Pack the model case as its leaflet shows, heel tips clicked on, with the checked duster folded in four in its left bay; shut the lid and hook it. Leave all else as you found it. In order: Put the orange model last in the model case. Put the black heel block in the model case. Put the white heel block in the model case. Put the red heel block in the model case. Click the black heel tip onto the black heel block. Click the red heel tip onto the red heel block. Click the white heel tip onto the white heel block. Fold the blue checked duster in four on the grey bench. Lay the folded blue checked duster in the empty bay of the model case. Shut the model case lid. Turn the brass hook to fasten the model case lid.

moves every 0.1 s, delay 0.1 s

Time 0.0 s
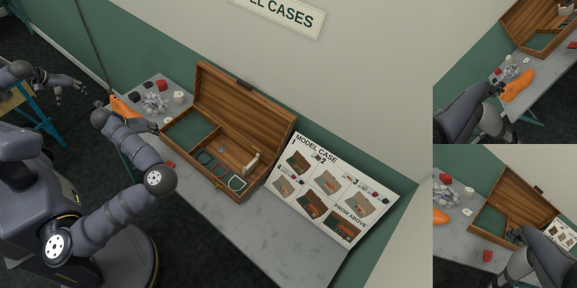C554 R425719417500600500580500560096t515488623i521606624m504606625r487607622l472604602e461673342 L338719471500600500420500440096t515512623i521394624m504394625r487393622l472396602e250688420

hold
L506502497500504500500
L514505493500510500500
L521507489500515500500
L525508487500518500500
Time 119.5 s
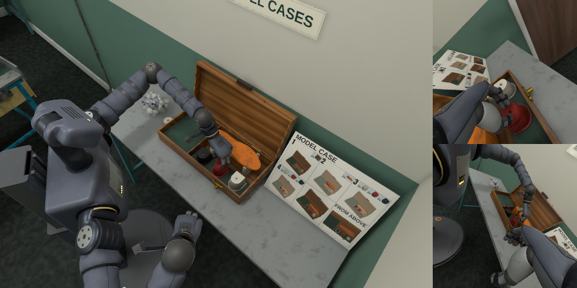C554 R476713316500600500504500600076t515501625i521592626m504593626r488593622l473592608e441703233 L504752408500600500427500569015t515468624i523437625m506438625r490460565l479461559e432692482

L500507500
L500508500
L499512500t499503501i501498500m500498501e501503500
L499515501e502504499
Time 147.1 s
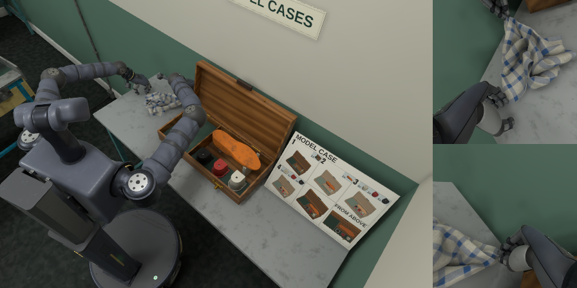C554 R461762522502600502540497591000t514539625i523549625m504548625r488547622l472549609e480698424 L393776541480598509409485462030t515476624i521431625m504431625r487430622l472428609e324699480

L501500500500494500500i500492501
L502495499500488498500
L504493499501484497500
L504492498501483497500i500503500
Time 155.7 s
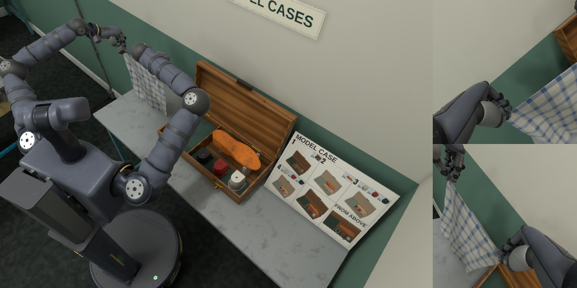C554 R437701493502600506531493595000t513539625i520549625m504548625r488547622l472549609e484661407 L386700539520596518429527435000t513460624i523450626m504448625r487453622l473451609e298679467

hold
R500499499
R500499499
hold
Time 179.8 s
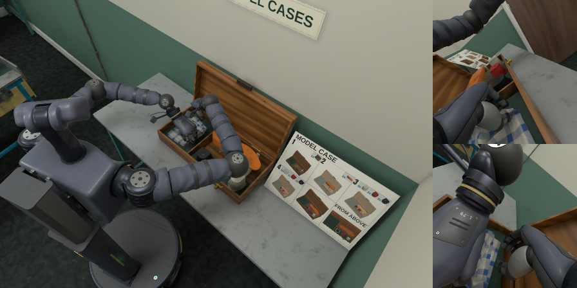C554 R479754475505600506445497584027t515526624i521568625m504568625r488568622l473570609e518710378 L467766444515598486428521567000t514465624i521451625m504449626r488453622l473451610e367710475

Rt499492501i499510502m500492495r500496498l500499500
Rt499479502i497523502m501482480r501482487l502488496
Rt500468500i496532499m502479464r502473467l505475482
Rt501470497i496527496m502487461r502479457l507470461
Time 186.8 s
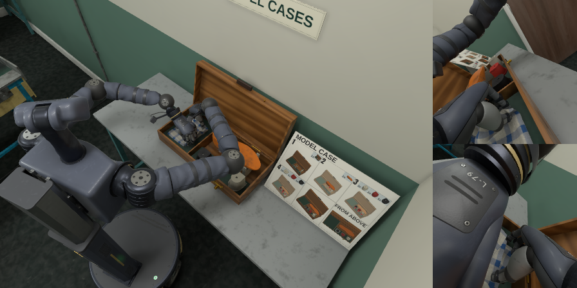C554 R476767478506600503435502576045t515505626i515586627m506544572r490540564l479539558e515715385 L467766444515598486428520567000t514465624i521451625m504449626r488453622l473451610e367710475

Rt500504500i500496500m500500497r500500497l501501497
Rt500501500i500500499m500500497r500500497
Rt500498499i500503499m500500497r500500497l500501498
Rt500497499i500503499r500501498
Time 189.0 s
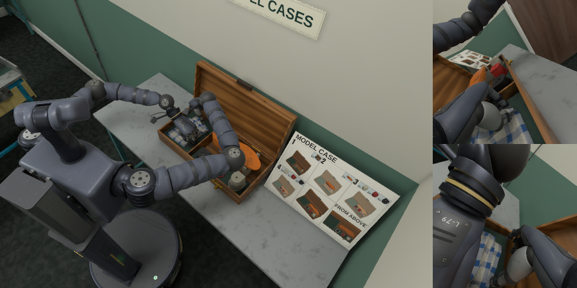C554 R476757479507600503444502583058t515497625i515596626m506544574r490541566l478539560e515711385 L467766444516598485428522565000t514465624i521451625m504449626r488453622l473451610e367711475

L503501497497498497500
L503501497498498498500
hold
R500500500
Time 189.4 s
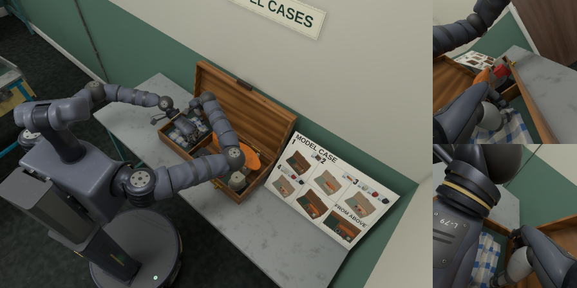C554 R476757479507600503444502583058t515497625i515596626m506544574r490541566l478539560e515711385 L469766443521596482426527562000t514465624i521451625m504449626r488453622l473451610e366713475

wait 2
Lt502485495i499508497m500504498r500499500l499498500
L501501499500500499500t501494498i500498500m500496499r499491500l498492501
Lt501505500i500486501m500487500r500485501l498484501
L500501500t501509500i501483500m500485500r500485500l500484500
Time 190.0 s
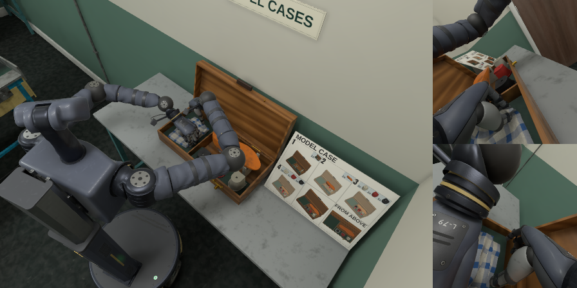C554 R476757479507600503444502583058t515497625i515596626m506544574r490541566l478539560e515711385 L469767442521596482426528561002t514465624i520449626m504446625r487448622l471446610e366713475

L499500501t500511501i500482498m500488500r501491499
L498498501t500510501i500491499r500493499l501493499
L498496500t500508501i500497500m500494501l501496499
L498494500t500507501m500495501
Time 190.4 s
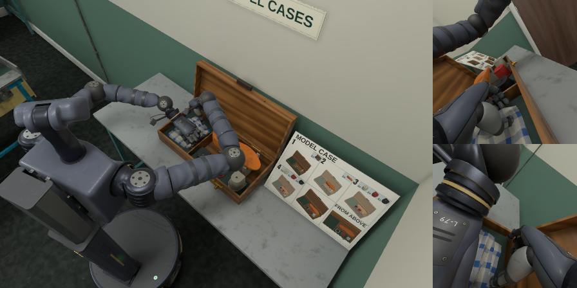C554 R476757479507600503444502583058t515497625i515596626m506544574r490541566l478539560e515711385 L469766443522596482426528561026t515473624i521431625m504434625r488434622l472432610e365714476

L498488500501500501500t500504500i500501500m500496501e498485502
Re500496501 L496482499501500502500t500498500
L490477494501499502500t500496500m500501500
R500499500500501500500 L482475490502498502500t500496500
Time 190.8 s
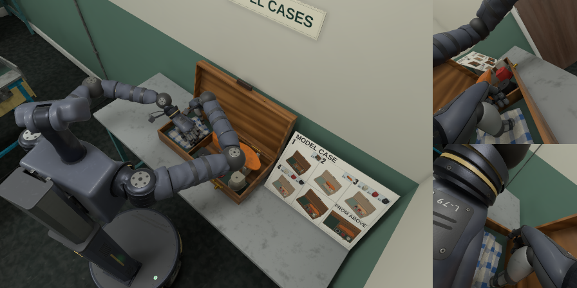C554 R476757479507600503444502583058t515497625i515596626m506544574r490541566l478539560e515710385 L467760442520597483426526562031t515477625i521432625m504430626r487432622l473430609e364708476

R497501499499503500500 L470478486502496502500m500502500
R495500498498505499500 L460482483501494502500
R492501497496509499500 L455489483501494502500
R489501496495513499500 L458494484501495502500e470465499
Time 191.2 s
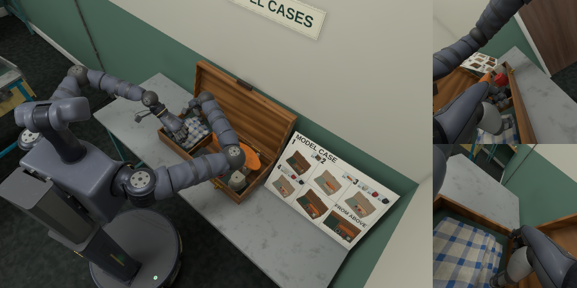C554 R475758479507600500448504586058t515497625i515596626m506544574r490541566l478539560e515709385 L453752436518597487421522557027t515474625i521432625m504432626r487432622l473430609e354695479

R487501495494515499500 L468497487500497501500e478472497
R487502495494516499500 L478499491500498501500e486482497
R487503496494515499500 L489500495
R488502496494514499500
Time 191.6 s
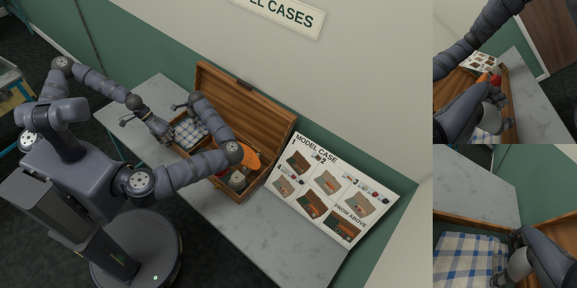C554 R470759476507599490469512594058t515497625i515596626m506544574r490541566l478539560e514707388 L441751431518598489418521553027t515474625i521432625m504432626r487432622l473430609e344682478

R490502496495512499500
R493501497496509499500
L500500500
R499500499
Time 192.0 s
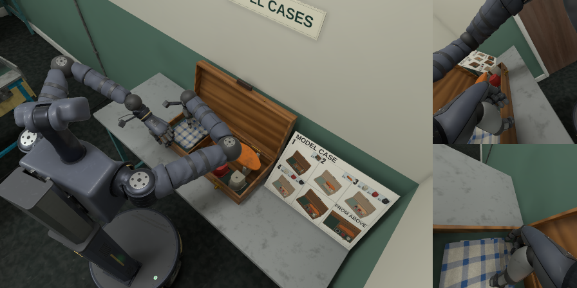C554 R466759475507598482484519597058t515497625i515596626m506544574r490541566l478539560e512705392 L441751431517598489418521553027t515474625i521432625m504432626r487432622l473430609e344682478

hold
R500500500
R500501500
R500505501500498500500
R500511501500496500500
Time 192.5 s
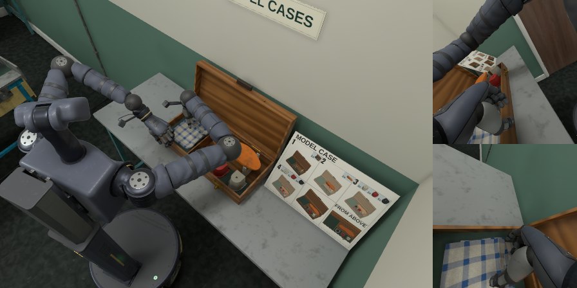C554 R466759474507598482484519597058t515497625i515596626m506544574r490541566l478539560e512705393 L441751431517598489418521553027t515474625i521432625m504432626r487432622l473430609e344682478

R500514501500495500500
R501513501500496500500
R501509501500497500500
R501507500500497500500
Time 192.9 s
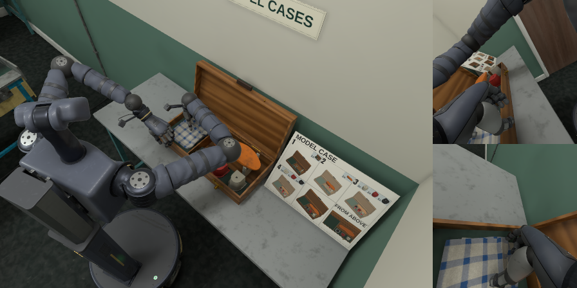C554 R466764475508598482478519596058t515497625i515596626m506544574r490541566l478539560e511708393 L441751431517598489418521553027t515474625i521432625m504432626r487432622l473430609e344682478

R501504500
R501502501
R503502502
R505501503
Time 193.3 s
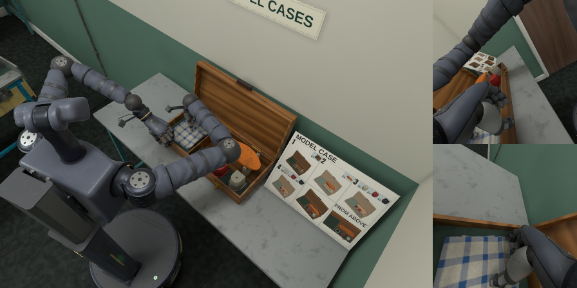C554 R467766475508598483476519595058t515497625i515596626m506544574r490541566l478539560e511709393 L440751431517598489418521553027t515474625i521432625m504432626r487432622l473430609e344682478

R506501504499501500500
R506501505499502500500
R506501505500503500500i499501500
R506501505500503500500
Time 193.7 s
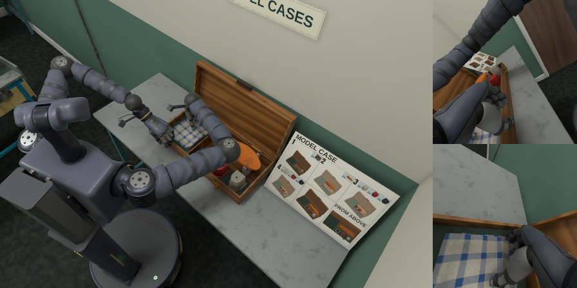C554 R469766477508598482477519595058t515497625i516596626m506544574r490541566l478539560e511709393 L441751431517598489418521553027t515474625i521432625m504432626r487432622l473430609e344682478

R506501505i499502499e499497502
R505501504499502499500
R503501503
R501501501500501500500
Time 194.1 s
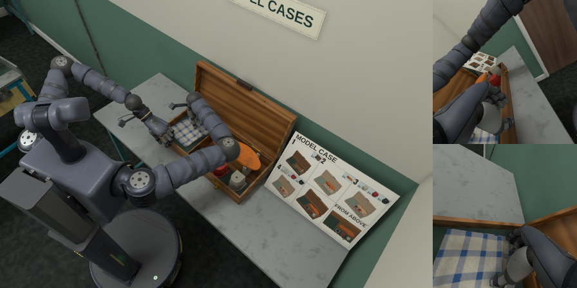C554 R471766479507598482480519596058t515497625i515597625m506544574r490541566l478539560e511708394 L441751431517598489418521553027t515474625i521432625m504432626r487432622l473430609e344682478

hold
hold
R501501501500503499500i500501500
R502501502500505498500
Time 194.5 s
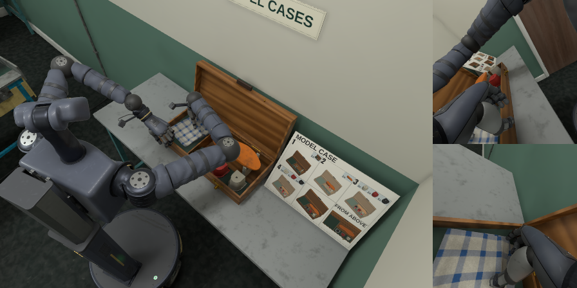C554 R471766479507598482481519596058t515497625i515597625m506544574r490541566l478539560e511709394 L441751431517598489418521553027t515474625i521432625m504432626r487432622l473430609e344682478

R502501502500506497500
R503501502500507497500
R503501502500507497500
R502501501499505498500
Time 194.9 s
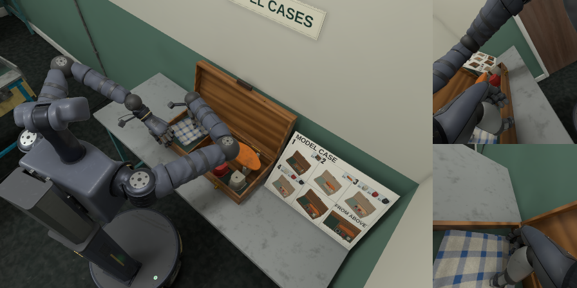C554 R472766480509598482490518598059t515497625i515597625m506544574r490541566l478539560e510708395 L440751431517598489418521553027t515474625i521432625m504432626r487432622l473430609e344682478

R501499501
R501496500i500500501
R500489499501500500500
R498481496503500500500
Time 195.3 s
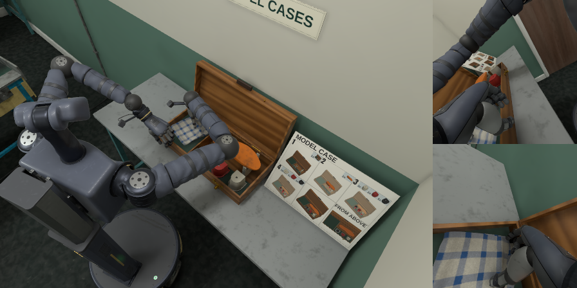C554 R473766480510598481494519598059t515497625i515598625m506544574r490541566l478539560e510708396 L441751431517598489418521553027t515474625i521432625m504432626r487432622l473430609e344682478

R497472490505500501500i500499500
R496467483508501502500e511487479
R496466475510501504500
R495471472510500505500
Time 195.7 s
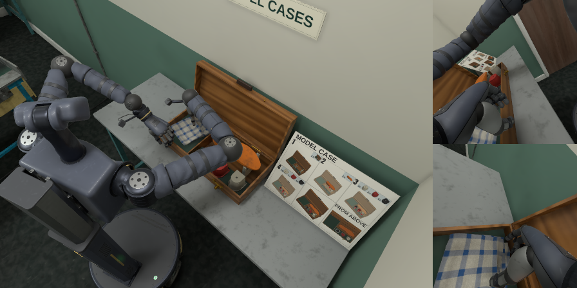C554 R472755477508599489495512599058t515497625i515597626m506544574r490541566l478539560e513704390 L441751432517598489418521553027t515474625i521432625m504432626r487432622l473430609e344682478

R497482481506500503500
R499494493
hold
hold
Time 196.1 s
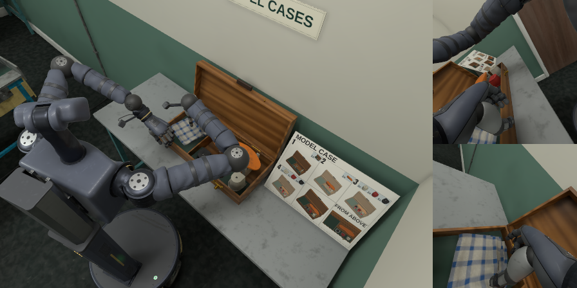C554 R470747469504600499495501600058t515497625i515597626m506544574r490541566l478539560e517702380 L441751431517598489418521553027t515474625i521432625m504432626r487432622l473430609e344682478

hold
hold
Le499504501
Le496516504
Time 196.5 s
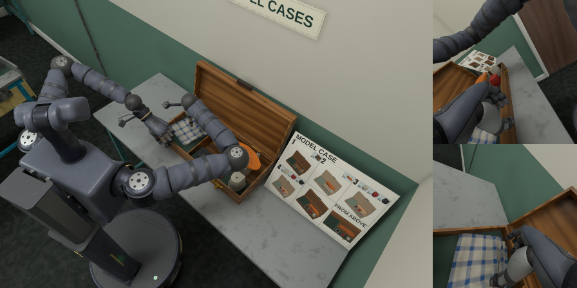C554 R470747469504600498495502600058t515497625i515597626m506544574r490541566l478539560e517702380 L441751431517598489418521553027t515474625i521432625m504432626r487432622l473430609e344682478

Le495526506
L500500500e495529506
Le493532506
Le496536504
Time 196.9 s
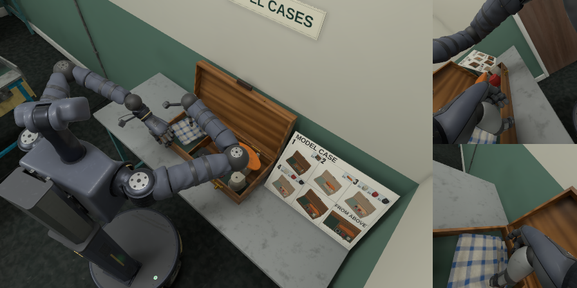C554 R470747469504600498495502600058t515497625i515597626m506544574r490541566l478539560e517702380 L441751431517598489418521553027t515474625i521432625m504432626r487432622l473430609e342691480

Le495535503
R503499493t500507500i500493500 L502496505499496499500t500508500i500492500m500492500r500491500l500492500
R509497481501501500500t500511500i500489500 L505488512499491498500t500510500i500490500m500490500r500490500l500490500e494511501
R514494469502503500500t500510500 L508481517498486498500i500492500e492502501
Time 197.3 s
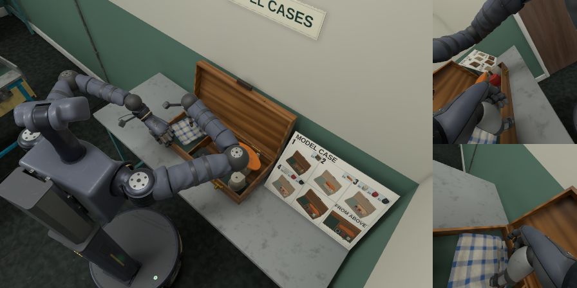C554 R471747468504600498495502600056t515499625i515595626m506544574r490541566l478539560e518702379 L441750432518598489417521551030t515475625i521431625m504431626r487431622l473428609e340703481

R516494462502503501500t500510500i500491500 L509479520498483498500
R517493461502503501500t500510500i500490500 L510476523498482497500
R518495461502503500500t500509500i500490500 L510477523498482498500
R518494462502503500500t500509500i500489500 L511476524498482498500
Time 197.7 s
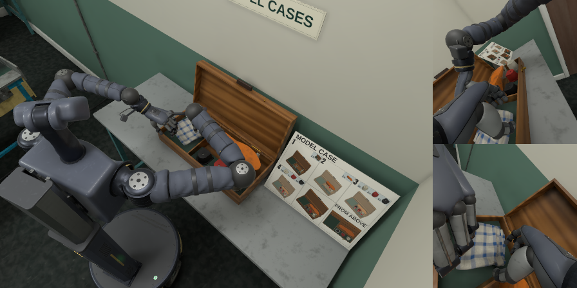C554 R477744453503600501499499600036t515512625i515582626m506544574r490541566l478539560e522702362 L445741441524597491408526530046t515484625i521423625m504422626r487423622l473420609e337701481

R517494461502503500500t500509500i500494500 L510477523498482497500
R517494461501504500500t500503500i500494500 L510477523497482497500
R517494461501503500500t500503499i500492499l501500499 L510476523497482497500e502486498
R518493461502503500500t500502500i500497500l501500500 L510477523498482498500
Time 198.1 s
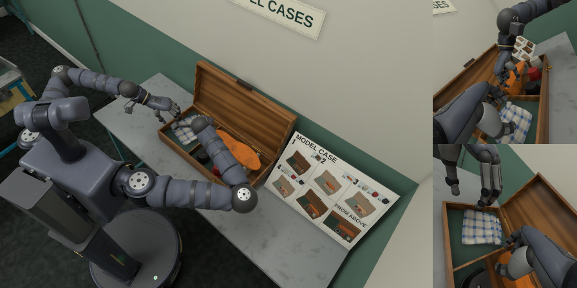C554 R485742437504600504504495600021t515522625i515572626m506544574r490541566l478539560e521703340 L450731451529595494405530503046t515484625i521423625m504422626r487422622l473420609e336696481

R518494461502503501500t500507499i500494499l500500499 L510477523498482498500
R518493461502503501500t500502500i500501500l500500501 L511476523498482497500
R517494462501503500500 L511477523498482497500
R517494462501504500500i500503500e471507453 L510477523498482498500
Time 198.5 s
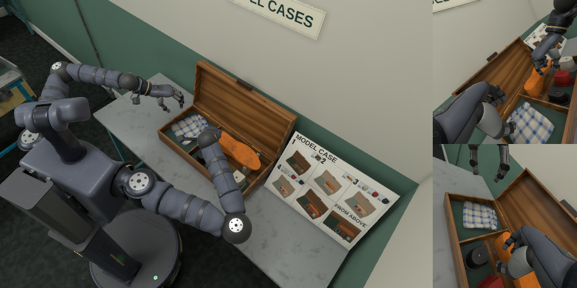C554 R493739420503600508508492599014t515526624i515566625m506544574r490541566l479539559e514704316 L454721462534594499408533477046t515484625i521423625m504422626r487422622l473420609e338691480

R518494461502503500500e467509455 L510477523498482498500
R518494461502503500500t500499500l500500499e465510457 L511476522498482497500
R518494461502503500500e464510464 L511476522498482497500
R517494461501503501500 L510478523498482498500
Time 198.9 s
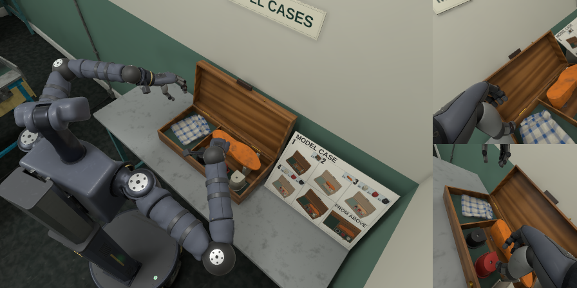C554 R501736404504599511513489598017t515525624i515569625m506544574r490541566l479539560e500707296 L459711472537593506419535452046t515484625i521423625m504422626r487422622l473420609e343685479

R518494462502503501500 L511477523498482498500
R518494462502503500500 L511477523498482497500
R518494461502504500500e466514480 L511476523498482497500
R517494461501504500500e470514485 L510477522498482497500e521483489
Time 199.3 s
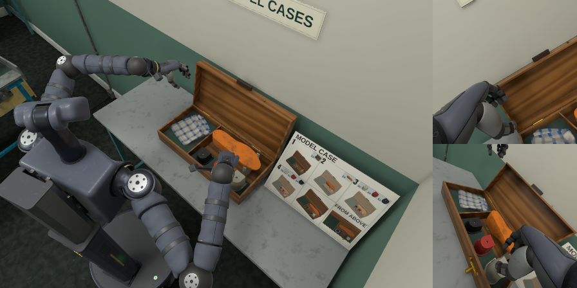C554 R509734387504599514518486597017t515524624i515569625m506544574r490541566l479539559e484712283 L464701482538592512436535431046t515484625i521423625m504422626r487422622l473420609e351680476

R517494462501503500500 L511477522498482498500
R516494466501502500500 L510479520498484498500
R513496472501502501500 L508484517498487498500
R508497482501502501500 L505489512499491499500
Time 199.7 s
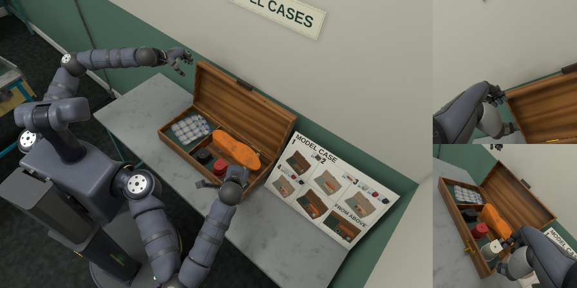C554 R516731371504599516523483596017t515524624i515569625m506544574r490541566l479539559e472717277 L468691492537591518457534416046t515484625i521423625m504422626r487422622l473420609e361674471

R503498492
L500499501
hold
hold
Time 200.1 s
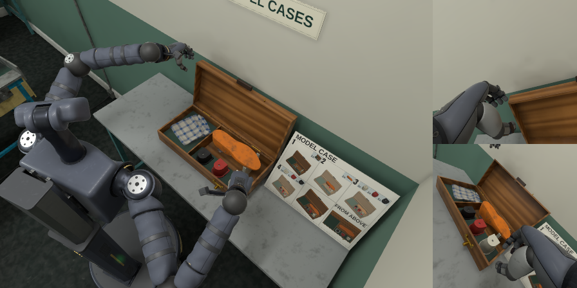C554 R518730366504598517524482595017t515524624i515569625m506544574r490541566l479539559e469718276 L469688495536591520464534413046t515484625i521423625m504422626r487422622l473420609e364672469

hold
hold
R500500501
hold
hold
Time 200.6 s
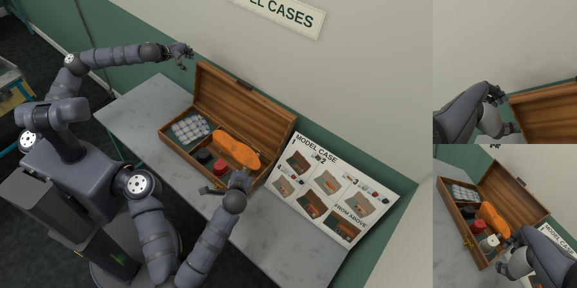C554 R518730366504599517524483595017t515524624i515569625m506544574r490541566l479539559e469718276 L469688495536591521464534413046t515484625i521423625m504422626r487422622l473420609e364672470

hold
R500500500 B500500496
B500500484
B500500466
R501500498 L502500498 B500500450
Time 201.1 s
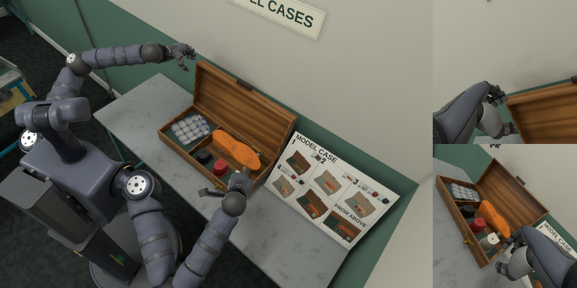C554 R518730363504599516527483595017t515524624i515569625m506544574r490541566l479539559e468718275 L473688492537591519462534414046t515484625i521423625m504422626r487422622l473420609e366672470

B500500439
R500500498 L501499498 B500500433
R499500499 B500500433
B500500438
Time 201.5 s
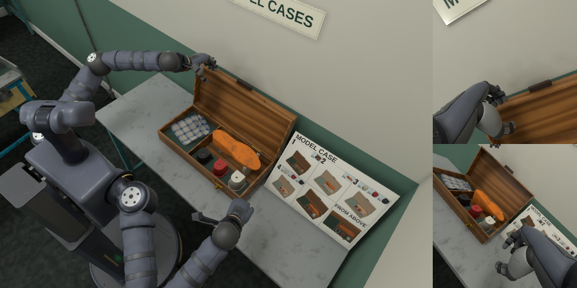C554 R517731337507599516544483588017t515524624i515569625m506544574r490541566l479539559e452718261 L497688472540591512447534423046t515484625i521423625m504422626r487422622l473420609e385672471

L499500500500500499500 B500500448
B500500462
R500500501 L499500502 B500500479
R500499502
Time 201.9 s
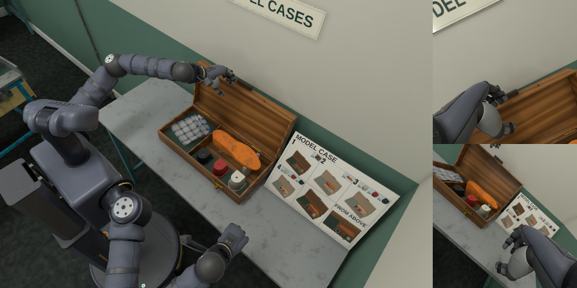C554 R512731317509598515556483581017t515524624i515569625m506544574r490541566l479539559e436718251 L511688455542591507436534431046t515484625i521423625m504422626r487422622l473420609e403672469

R500499503 L499500503
hold
hold
hold
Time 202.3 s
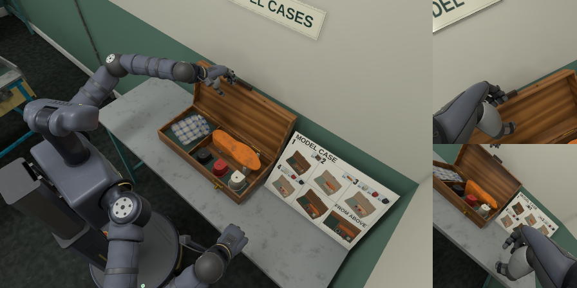C554 R512730318510599514556483581017t515524624i515569625m506544574r490541566l479539559e435718251 L511688455542591506436534431046t515484625i521423625m504422626r487422622l473420609e404672469

L510502511
L521504524
L528508531
L528509530
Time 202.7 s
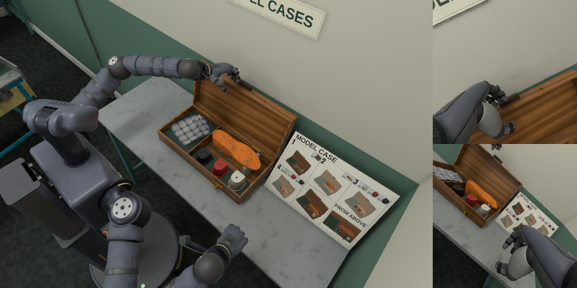C554 R512730318510598514556483581017t515524624i515569625m506544574r490541566l479539559e435718251 L517689462541591506436534431046t515484625i521423625m504422626r487422622l473420609e406674468

L523512525
L516513518
L508509509
L503503503
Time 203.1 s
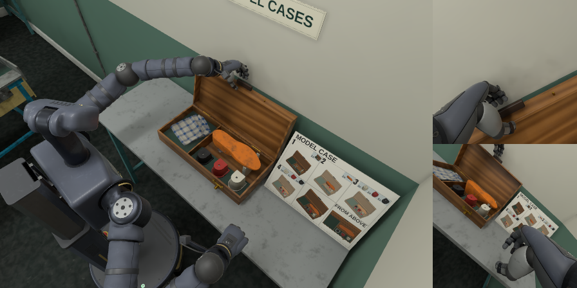C554 R512730318510599514556483581017t515524624i515569625m506544574r490541566l479539559e435718251 L526695471541591506436534431046t515484625i521423625m504422626r487422622l473420609e412680464

hold
hold
hold
hold
L500507501e499499501
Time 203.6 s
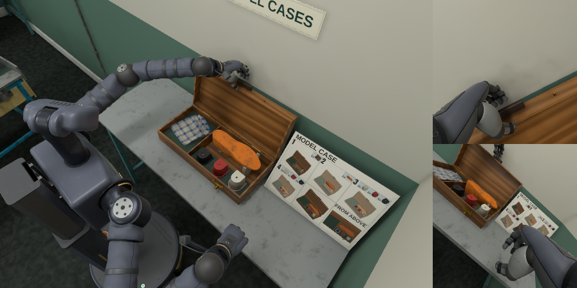C554 R512730318510599514556483581017t515524624i515569625m506544574r490541566l479539559e435718251 L526695471542591506436534431046t515484625i521423625m504422626r487422622l473420609e413680464

L500514501
L500517501
L500515501
L500509500
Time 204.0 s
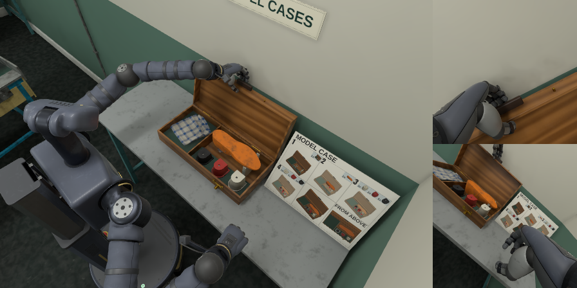C554 R512730318510598514556483581017t515524624i515569625m506544574r490541566l479539559e435718251 L526699472542591507436534431047t515484625i521423625m504422626r487422622l473420609e412682465

L499502500
hold
hold
L496497496499500502500t500494500i500504500m500505500r500504500l500505500
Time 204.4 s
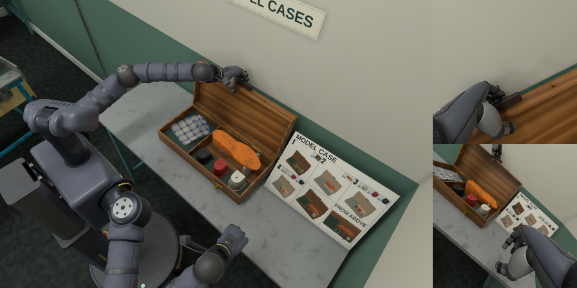C554 R512730318510599514556483581017t515524624i515569625m506544574r490541566l479539559e435718251 L526702472542591506436534431046t515484625i521423625m504422626r487422622l473420609e412683466

L493495492497500504500t500493500i500505500m500506500r500505500l500506500
L491493490495500505500i500501500m500506500r500505500
L490492489493500507500t500495500i500499500m500500499r500505500l500505500
L490493489491500508500t500495499i500503500m500503499r500501500
